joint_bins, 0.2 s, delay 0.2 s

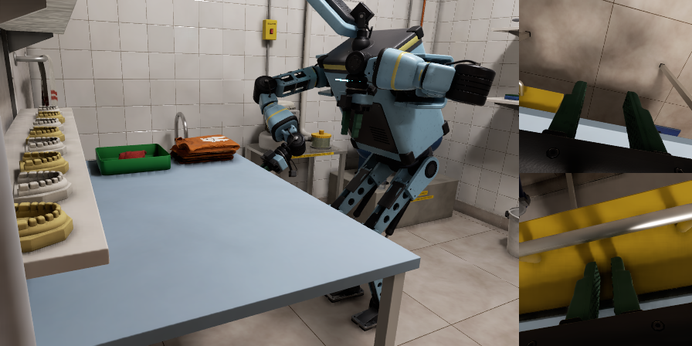R joints 112 6 -126 98 16 -80 124, 564 -19 705, 84 -2 -54, 2 100 -1, 14. L joints 123 67 -80 137 -85 96 -110, 375 269 913, 7 0 -100, 0 100 0, 40. Torso joints 336. Base. Camera 1174 1225 1129, -44 -85 -28, -89 45 3

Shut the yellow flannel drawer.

128 128 129 123 129 132 126 33 128 128 128 127 128 128 127 92 128 128 128 128
